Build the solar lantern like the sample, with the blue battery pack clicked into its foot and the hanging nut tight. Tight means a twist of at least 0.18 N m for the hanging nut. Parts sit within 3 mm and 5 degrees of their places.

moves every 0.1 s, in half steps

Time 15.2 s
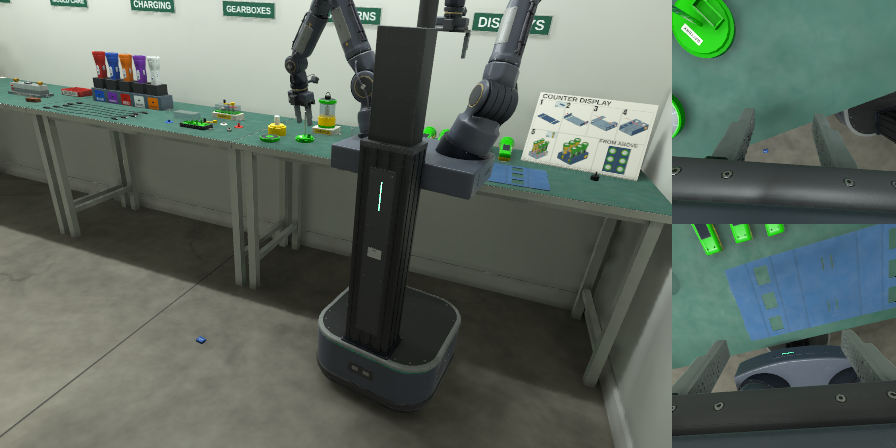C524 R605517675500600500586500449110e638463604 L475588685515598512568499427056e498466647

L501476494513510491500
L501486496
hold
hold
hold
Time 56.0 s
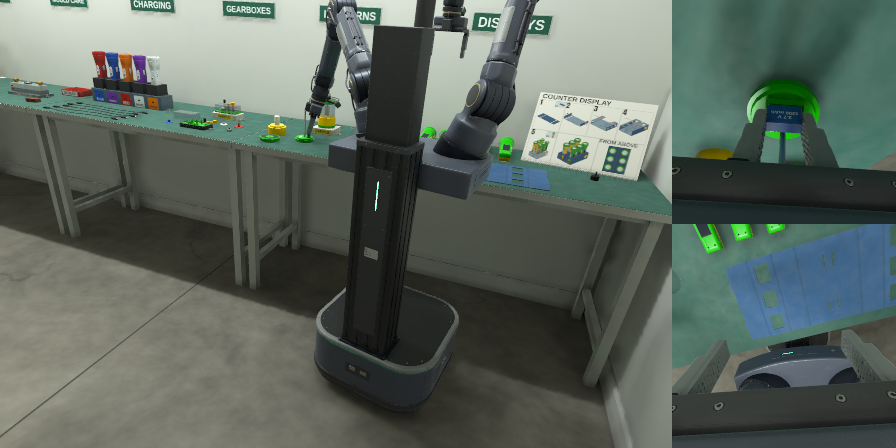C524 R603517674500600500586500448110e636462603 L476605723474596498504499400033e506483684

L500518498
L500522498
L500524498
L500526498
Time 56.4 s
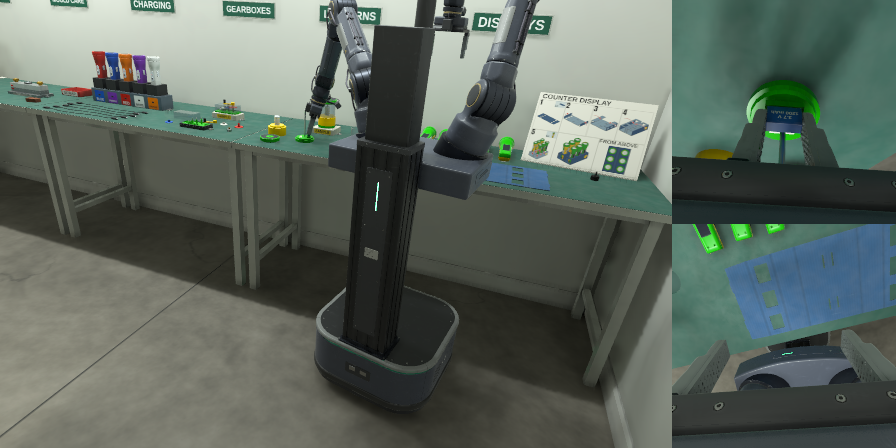C524 R603517674500600500586500448110e636462603 L476606723473596498504500400033e507484685

L500526498
L500524498
L500524498
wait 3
L500500500
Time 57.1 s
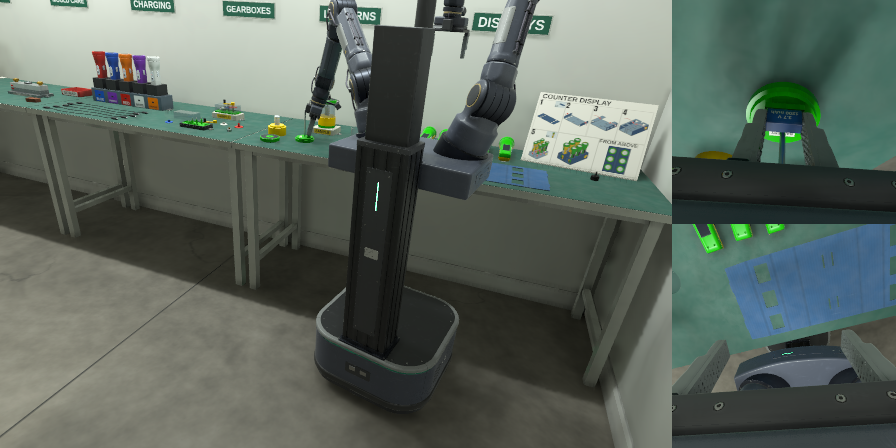C524 R603517674500600500586500448110e636462603 L476607723473596499504500400033e506484685

L500500498500500498517
hold
L501498496500500500500
hold
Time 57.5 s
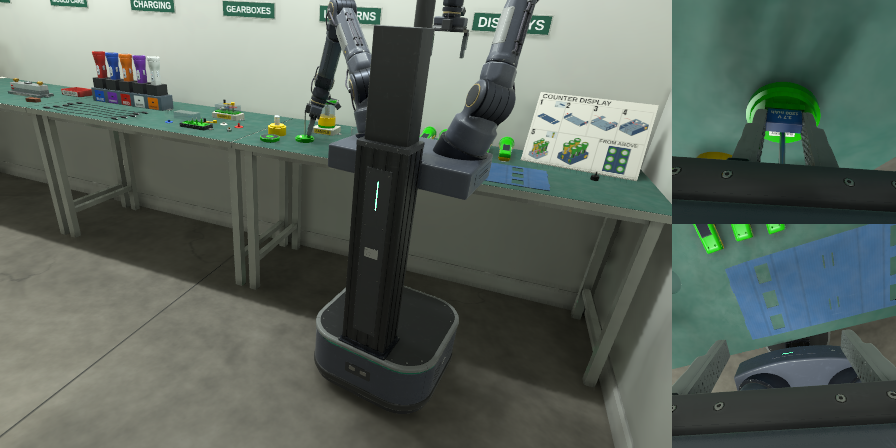C524 R603517674500600500586500448110e636462603 L476607723474596499504500400033e506484685

hold
L501498496
hold
hold
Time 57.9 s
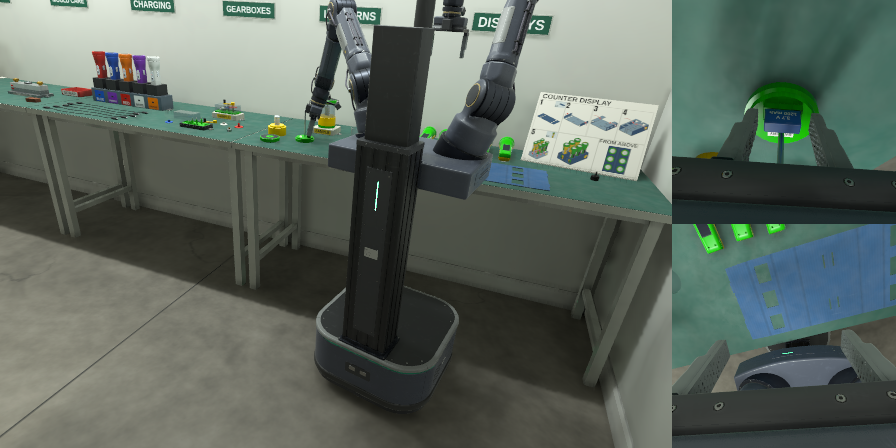C524 R603517674500600500586500448110e636462603 L477607723474596498504499400050e506484685

hold
L500474498500492498505
L500448498501484496500
L498416500503474495500
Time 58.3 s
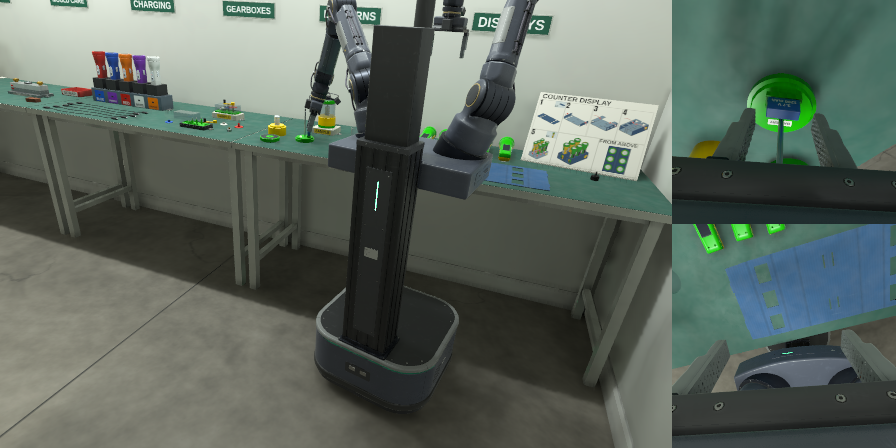C524 R603517674500600500586500448110e636462603 L477600723476597497511500401055e506481682

L496402499504466493500
L491400504502464492500
L483410508502462490500
L476426513502462490500
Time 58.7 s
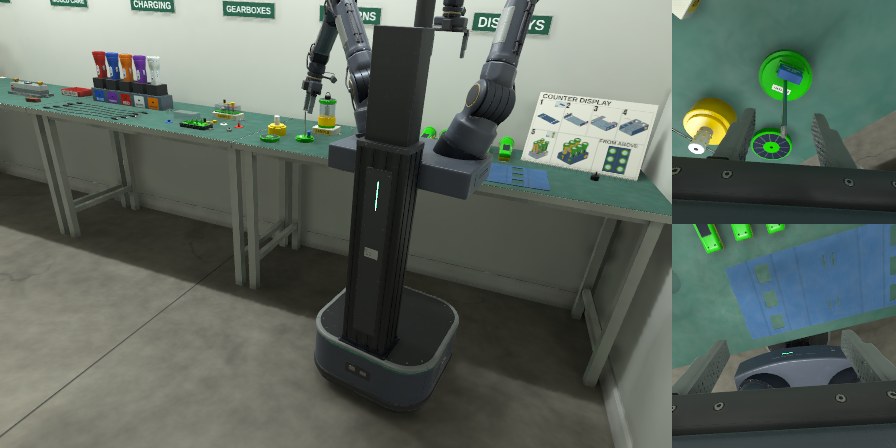C524 R603517674500600500586500448110e636462603 L475583724481598494533501406055e505474672

L467438516504462493500
L460456521504464493500
L452470525504464493500
L445488529504462493500
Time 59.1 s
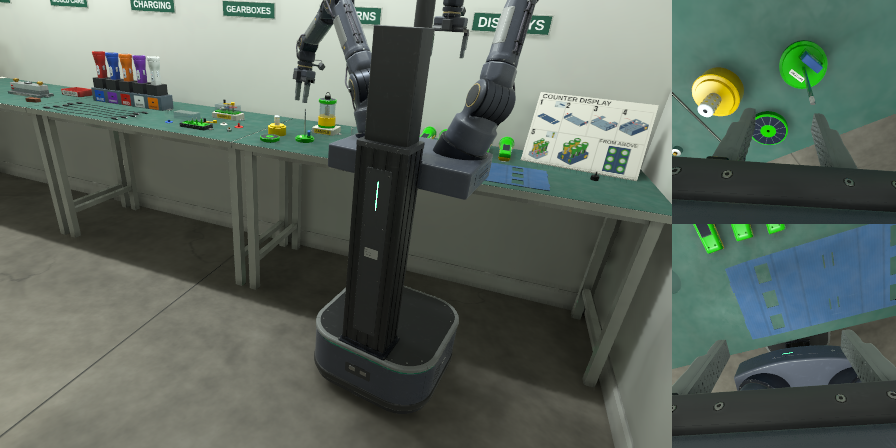C524 R603517674500600500586500448110e636462603 L467573729489599493557500418055e503475672

L438500534505462495500
L426516539507464496500
L418528545507468496500
L416540545507468496500
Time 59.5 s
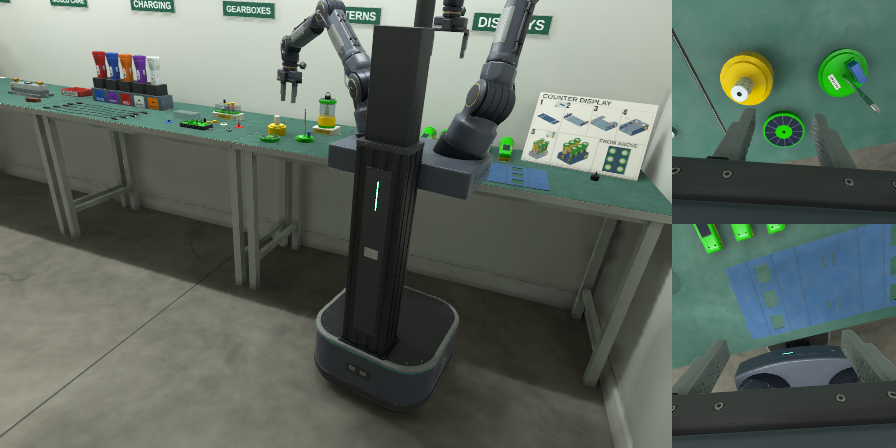C524 R603517674500600500586500448110e636462603 L450577739496600495578500437055e496486681

L426546541507466496500
L445546531507466496500
L462546521507466498500
L481536510507474498500
